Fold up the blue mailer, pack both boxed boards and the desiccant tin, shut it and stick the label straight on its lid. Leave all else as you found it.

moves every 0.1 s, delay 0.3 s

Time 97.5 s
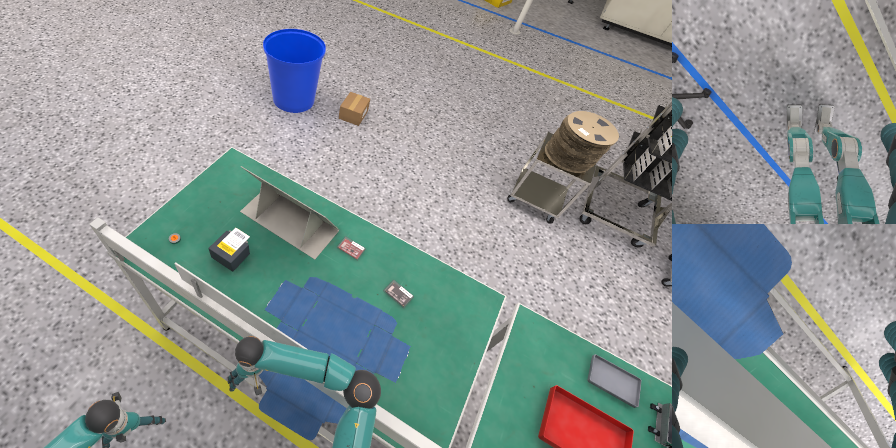C554 R474809331500600500407500464126t500425646i512574647m488574647e545751310 L391825295500600500593500536126t500575645i512426647m488426647e349764232

hold
B503501502
B511505509
B523511518
B534517527
B543522534
B549526539
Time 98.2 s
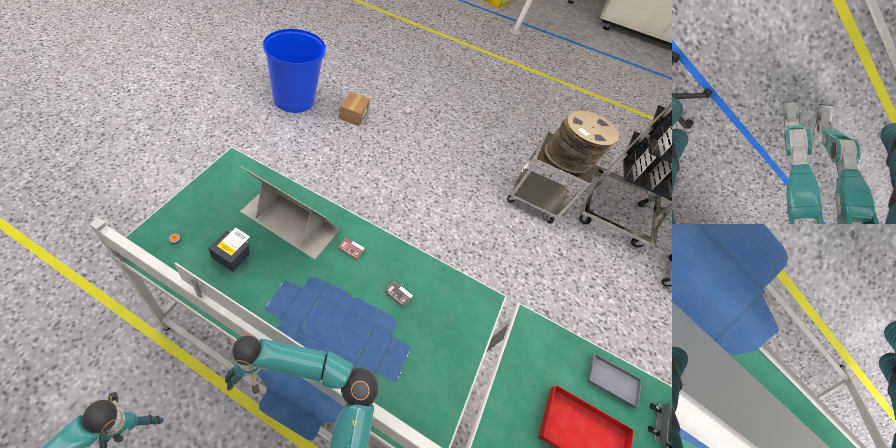C554 R468808334500600500408500461126t500425646i512574647m488574647e538751315 L386824295500600501592500539126t500575645i512426647m488426647e345763232

B554528543
B556529545
B556529545
B554528543
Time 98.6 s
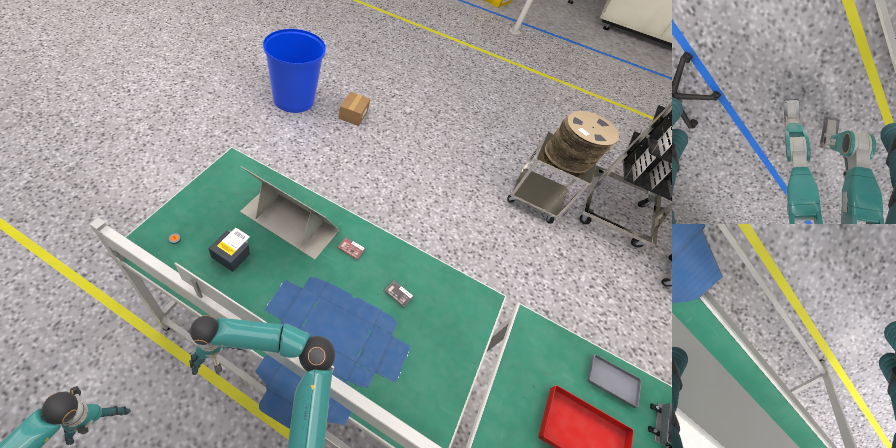C554 R434809347500600500413500451126t500425646i512574647m488574647e506751336 L356824300500600500587500549126t500575645i512426647m488426647e324764232

B548525539
B542522534
B534517528
B524512520
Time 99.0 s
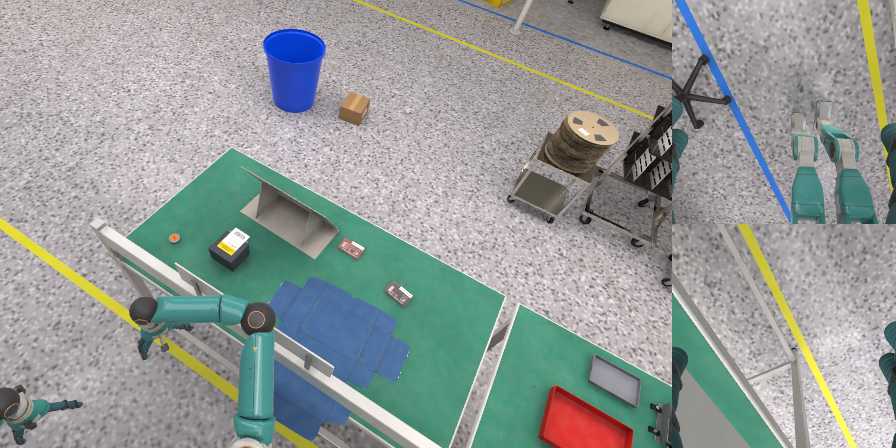C554 R394809358501600500420501440126t500425646i512574647m488574647e468751356 L324825300501600500580500560126t500575645i512426647m488426647e301764228

B513507511
B505502503
B505501499
B511503498
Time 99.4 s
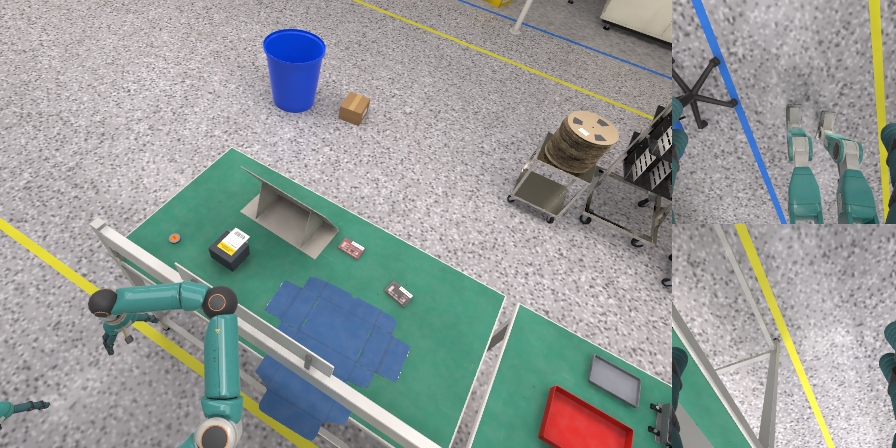C554 R374809360501600500424501435126t500425646i512574647m488574647e448751363 L308825299501600500576499565126t500575645i512426647m488426647e290764225

B518506499
B525509499
B532512498
B537513497
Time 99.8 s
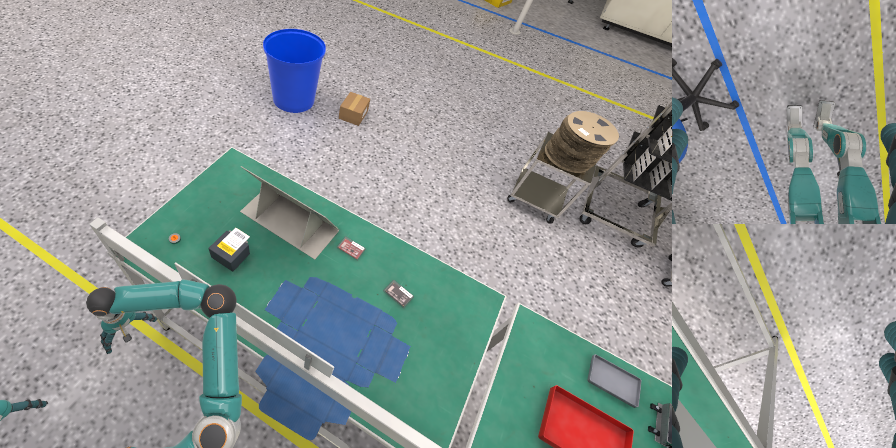C554 R372809362500600500424500435126t500425646i512574647m488574647e445751366 L305824301500600500576500565126t500575645i512426647m488426647e287764228

B542515497
B546516497
B551518496
B555520496
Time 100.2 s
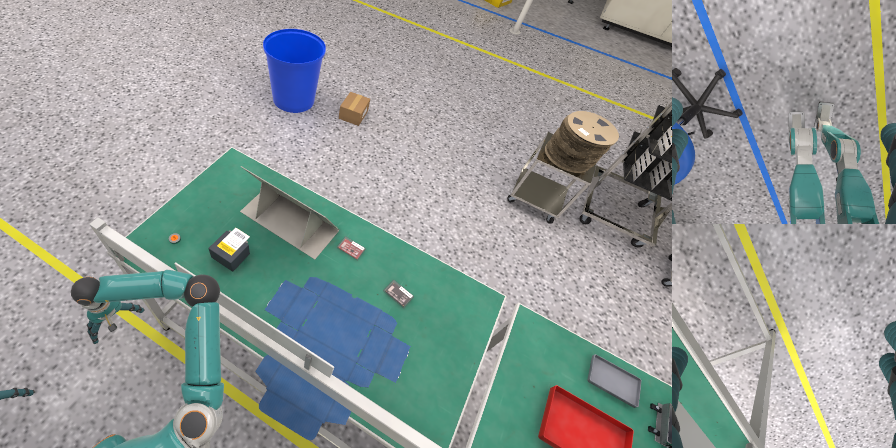C554 R358809371500600500423500436126t500425646i512574647m488574647e431751374 L291824310500600500577500564126t500575645i512426647m488426647e272764237

B558521496
B562521496
B564522496
B565523495
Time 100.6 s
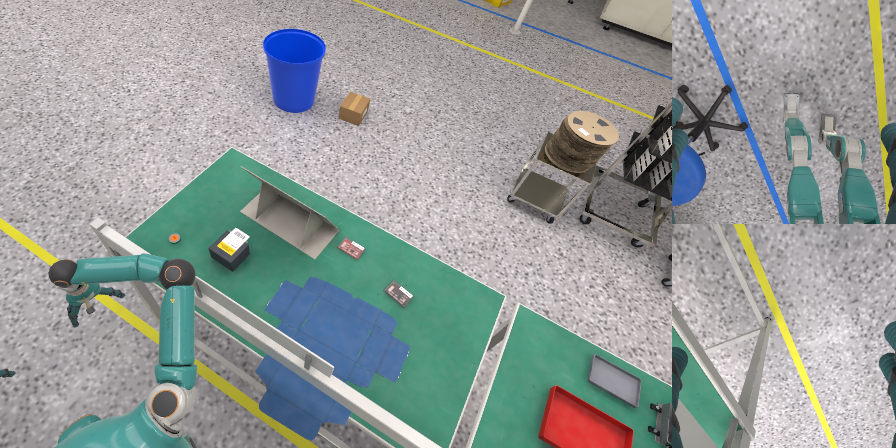C554 R337809384500600500423500437126t500425646i512574647m488574647e411751386 L270824324500600500577500563126t500575645i512426647m488426647e250764252

B567523495
B568524495
B568524495
B567523495
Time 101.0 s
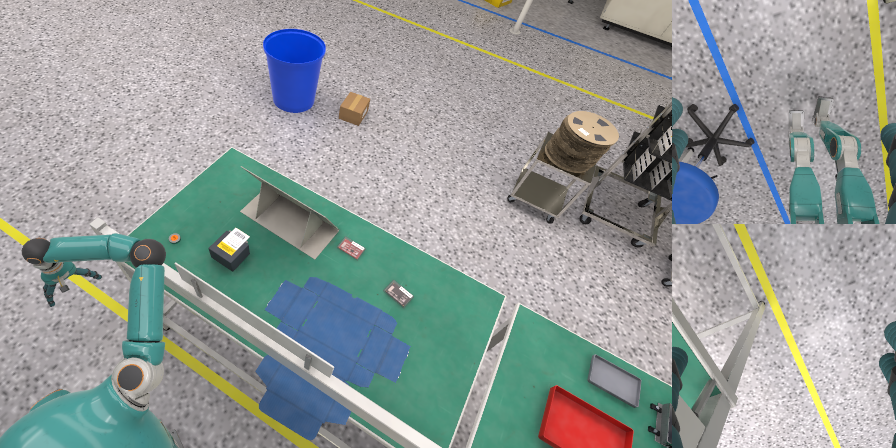C554 R313809401500600500422500438126t500425646i512574647m488574647e387751401 L244824341500600500578500562126t500575645i512426647m488426647e224764269

B565523496
B564522496
B561521496
B558521496
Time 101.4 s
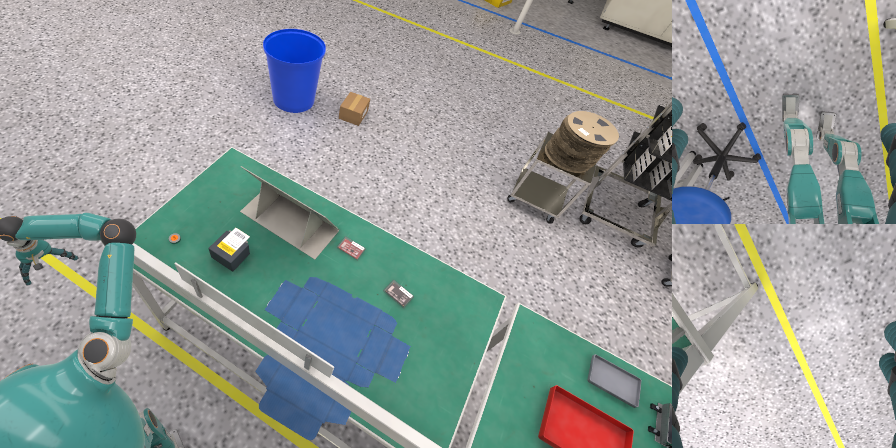C554 R288809418500600500421500439126t500425646i512574647m488574647e362751418 L218825360500600500579500561126t500575645i512426647m488426647e197764288

B555520496
B551518496
B547516496
B541514497
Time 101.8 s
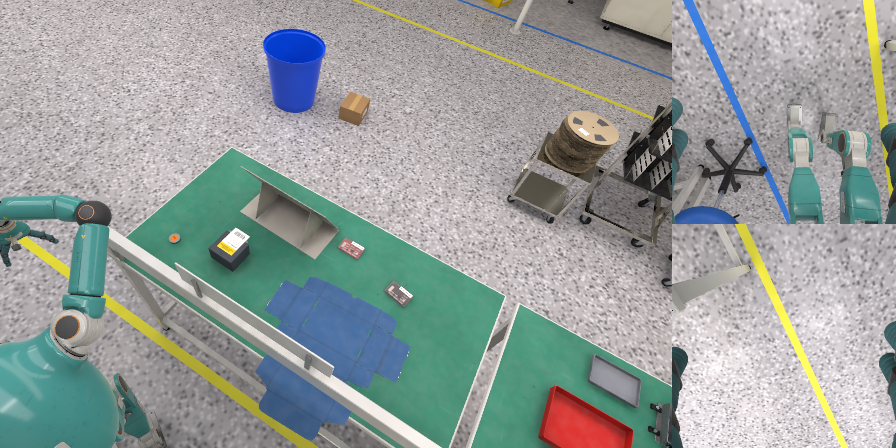C554 R266809433500600500420500440126t500425646i512574647m488574647e340751432 L196825376500600500580500560126t500575645i512426647m488426647e173764304

B535512498
B529510498
B524509498
B518507499
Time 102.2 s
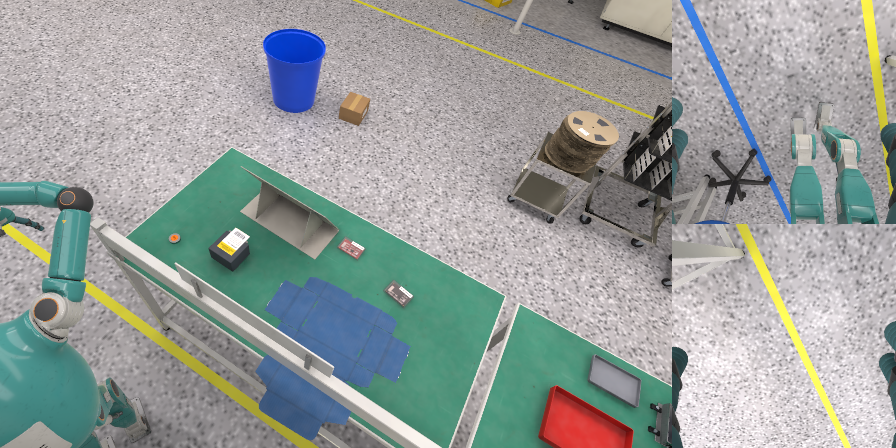C554 R251809445501600500420500441126t500425646i512574647m488574647e325751442 L180825388500600500580500559126t500575645i512426647m488426647e157764316

B512504499
B506502499
B503501498
B507502493
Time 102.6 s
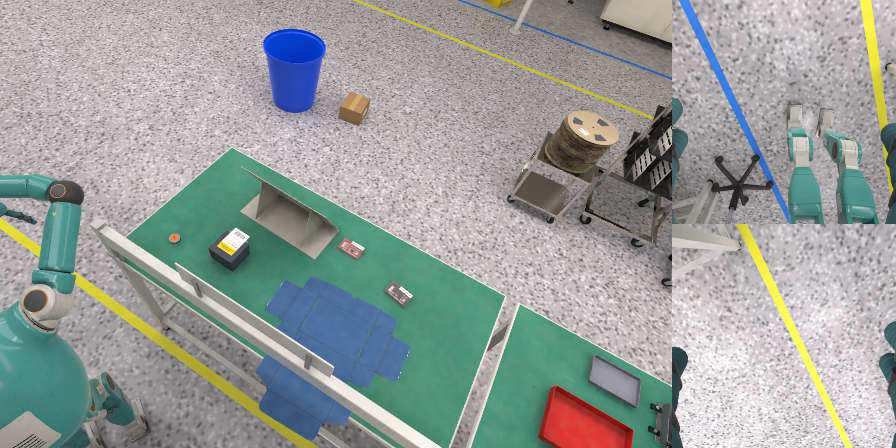C554 R244809450501600500419500441126t500425646i512574647m488574647e318751447 L173825393500600500581500559126t500575645i512426647m488426647e149764322

B515505487
B522507481
B529509475
B535511469
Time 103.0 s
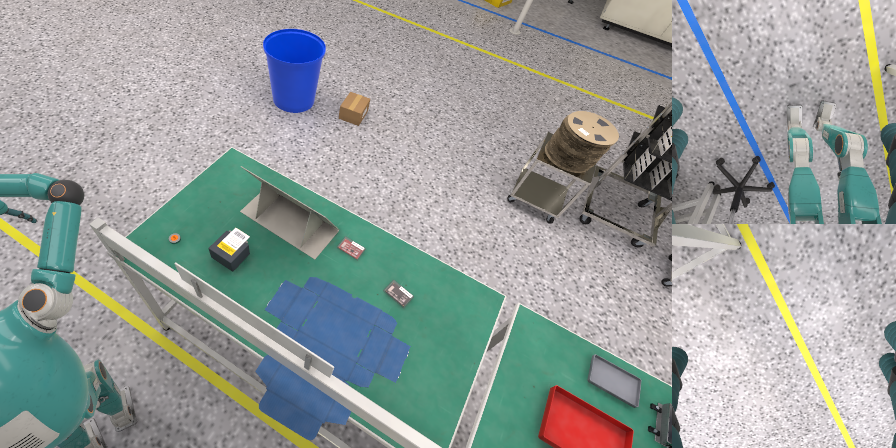C554 R244808452500600500418500443126t500425646i512574647m488574647e317751448 L172824397500600500582500557126t500575645i512426647m488426647e147763327

B541513464
B546514460
B551515456
B556516451
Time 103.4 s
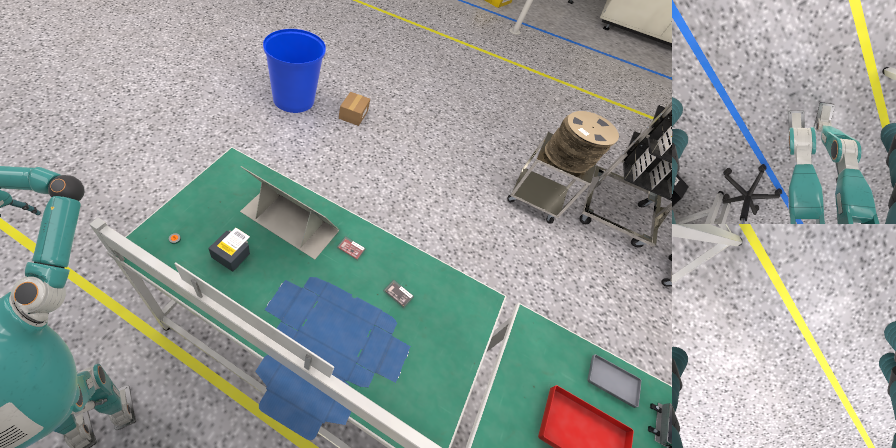C554 R243809464500600500413500450126t500425646i512574647m488574647e316751454 L167824416500600500587500550126t500575645i512426647m488426647e135764348

B560517448
B563517445
B564518444
B566519442
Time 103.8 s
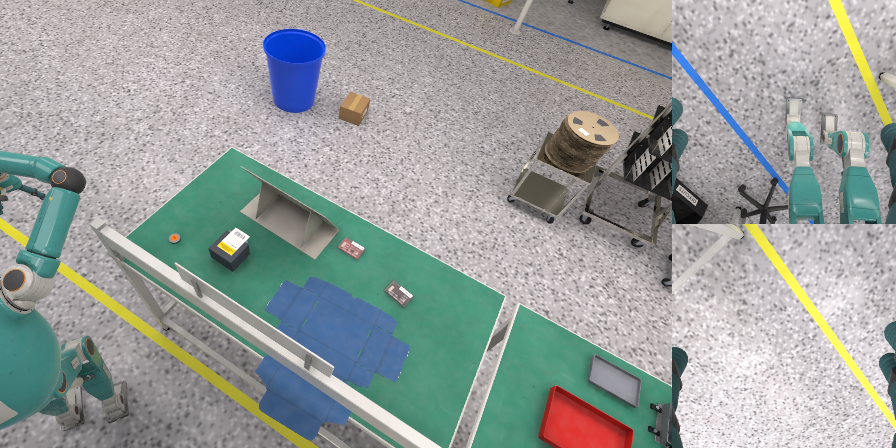C554 R244809484500600500407500464126t500425646i512574647m488574647e315751463 L161824448500600500593500536126t500575645i512426647m488426647e120764385

B568519440
B569519439
B569519440
B568519441
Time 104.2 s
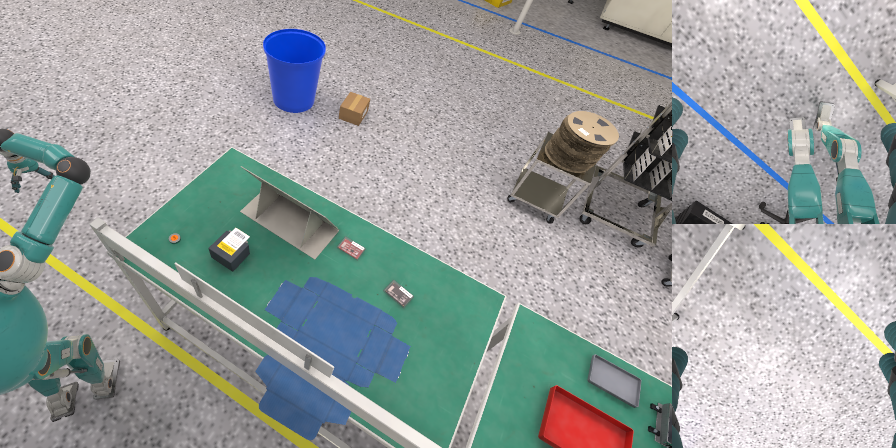C554 R249809508500600500402500481126t500425646i512574647m488574647e315751474 L161824487500600500598500519126t500575645i512426647m488426647e109764432

B565518443
B564518444
B561517446
B558516449
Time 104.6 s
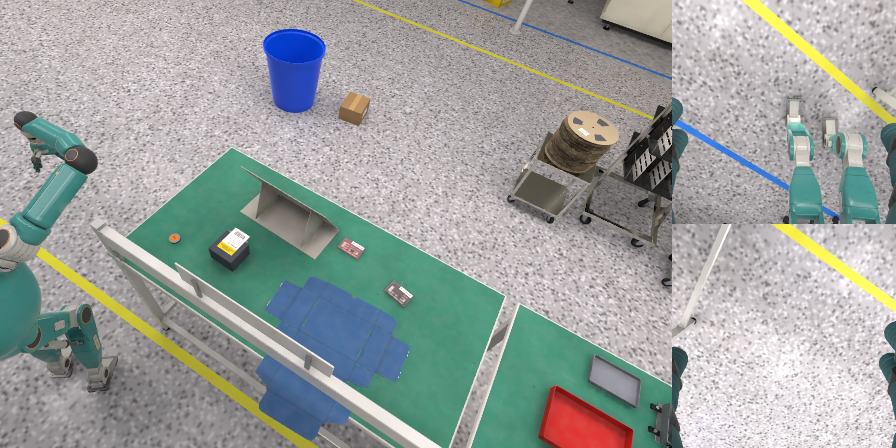C554 R258809531500600500400500499126t500425646i512574647m488574647e317751486 L168825526500600500600500501126t500575645i512426647m488426647e108764482

B553515454
B549514457
B543513462
B537512467
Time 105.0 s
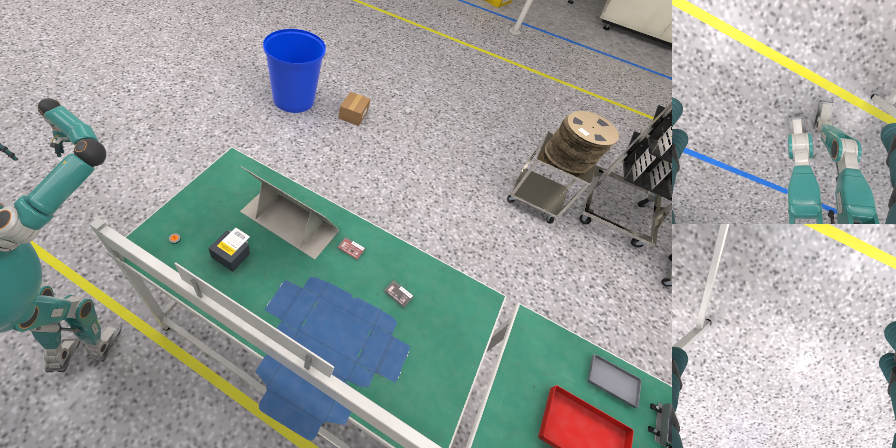C554 R270809549500600500401500514126t500425646i512574647m488574647e321751495 L180825558500600500599500486126t500575645i512426647m488426647e113764524

B531510472
B525508477
B519506483
B512504489
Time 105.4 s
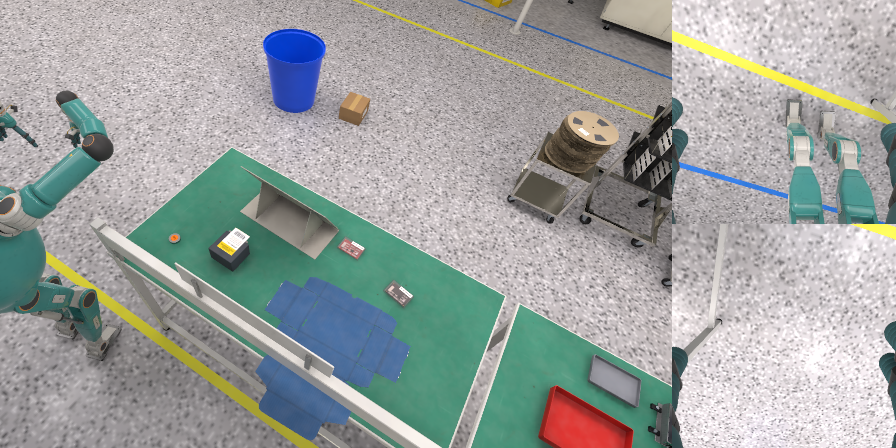C554 R279809560500600500403500525126t500425646i512574647m488574647e324751501 L191825578500600500597500475126t500575645i512426647m488426647e121764551

B506502495
B504501496
B507502490
B513505480
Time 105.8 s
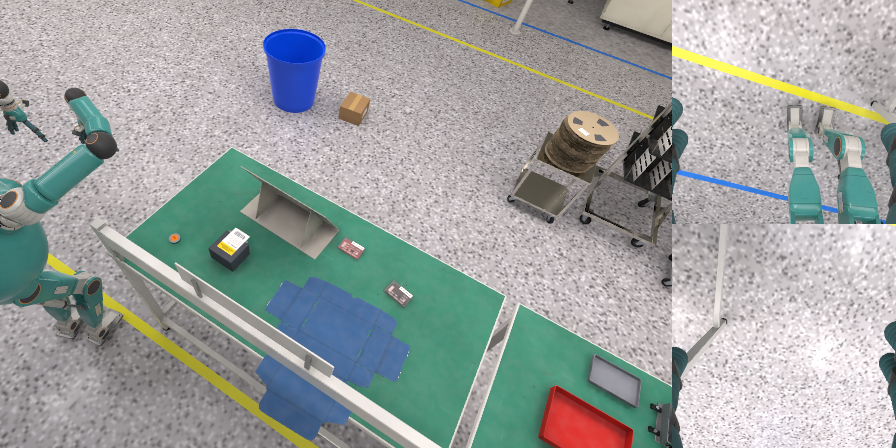C554 R283809563500600500404500528126t500425646i512574647m488574647e326751503 L195825585500600500596500472126t500575645i512426647m488426647e124764560

B520507470
B527509462
B532511454
B537512447
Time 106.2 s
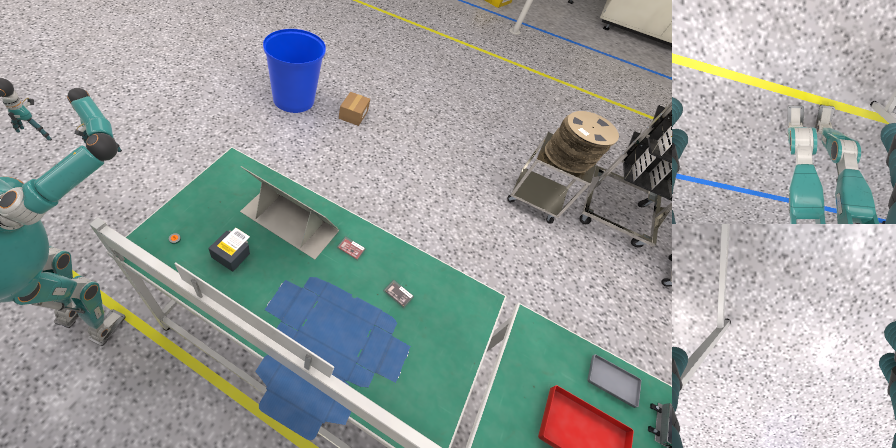C554 R288809563500600500406500534126t500425646i512574647m488574647e328751501 L202824590500600500594500466126t500575645i512426647m488426647e130764570

B541512440
B545513434
B548514430
B551515426
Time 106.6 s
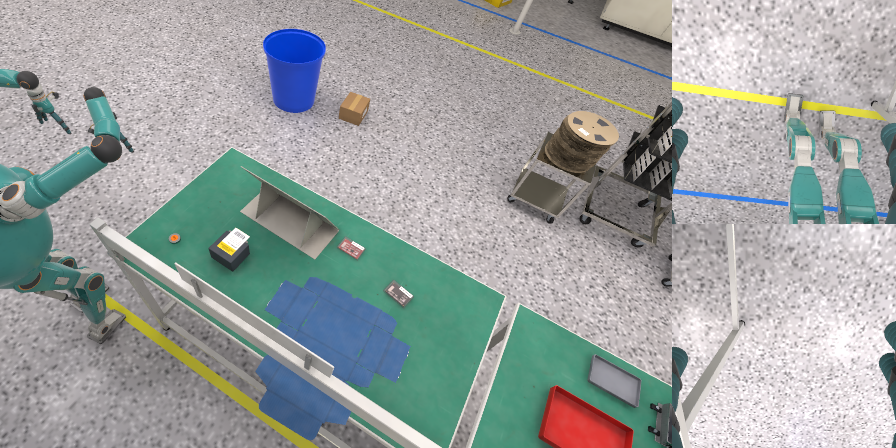C554 R304809566500600500412500548126t500425646i512574647m488574647e333751498 L223824606500600500588500452126t500575645i512426647m488426647e148764598

B554516422
B555516420
B556516419
B556516419
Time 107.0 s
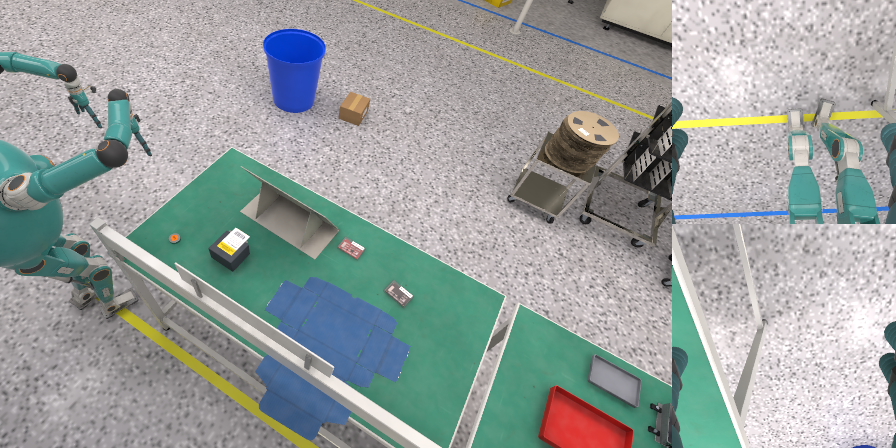C554 R326809565500600500425500566126t500425646i512574647m488574647e340751492 L256824623500600500575500433126t500575645i512426647m488426647e182764631

B555515420
B553515423
B551515427
B548514430
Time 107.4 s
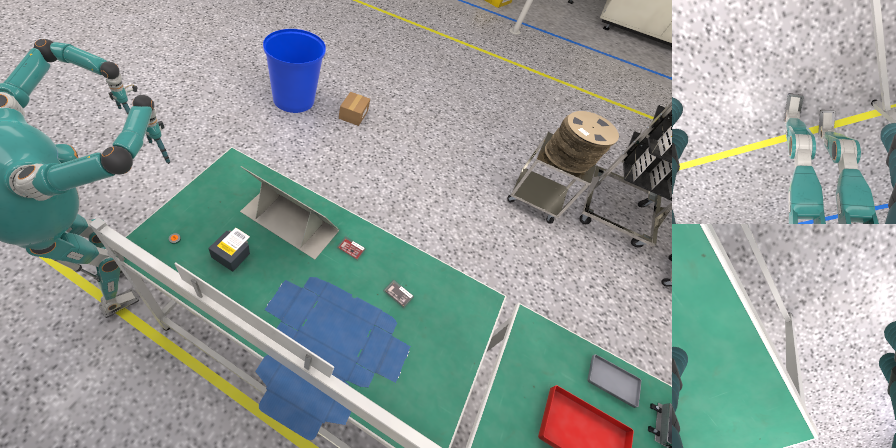C554 R350809558500600500444500583126t500425646i512574647m488574647e345751484 L297825631500600500556500417126t500575645i512426647m488426647e227764657

B544513436
B540512441
B535511448
B530510455
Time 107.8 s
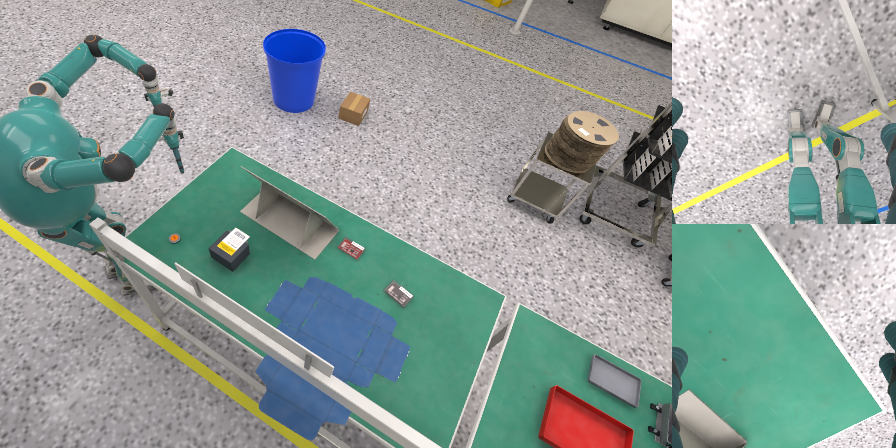C554 R369809548500600500463500593126t500425646i512574647m488574647e348751476 L333825630500600500537500407126t500575645i512426647m488426647e270764671

B525508464
B519506472
B513505481
B507503490
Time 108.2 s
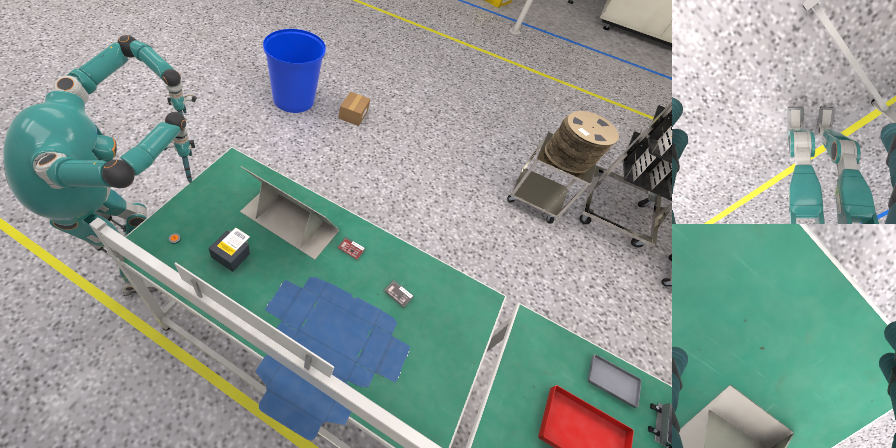C554 R380809538500600500476500597126t500425646i512574647m488574647e349751471 L355825626500600500523500403126t500575645i512426647m488426647e299764675

hold
hold
hold
hold
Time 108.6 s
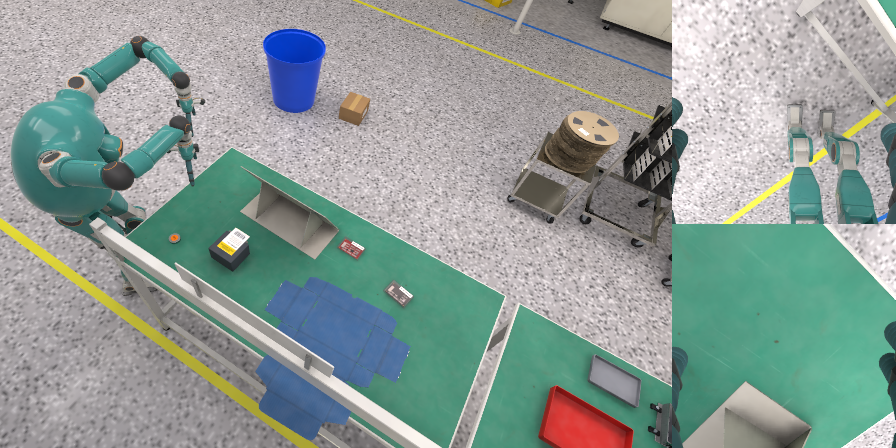C554 R383809536500600500480500598126t500425646i512574647m488574647e350751470 L361825624500600500520500402126t500575645i512426647m488426647e307764675

hold
R494515476501498499500t500504500i500496500m500496500
R487529451501495499500t500512500i500488500m500488500
R484535440502494499500
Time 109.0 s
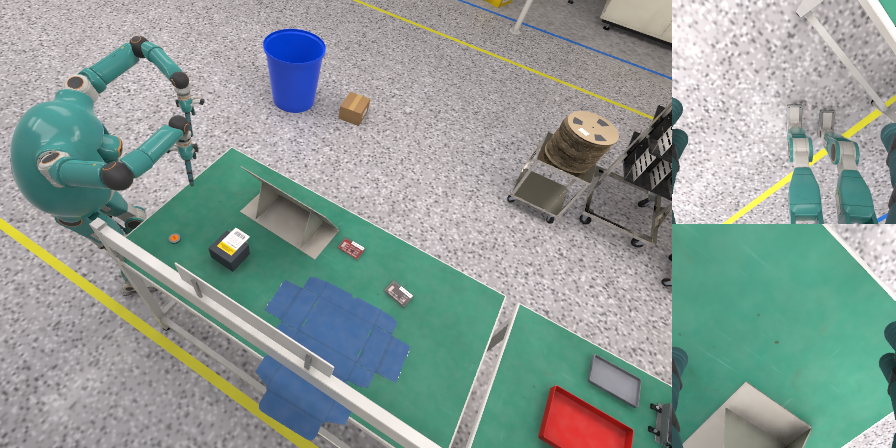C554 R383809536500600500480500598126t500425646i512574647m488574647e350751470 L361825624500600500520500402126t500575645i512426647m488426647e306764675

R484535441502495498500t500510499i500490499m500490499
R484535443502495498500t500507499i500490499m500490499
R484534444501494499500t500506500i500489500m500489500
R484534443501494499500t500506500i500488500m500488500
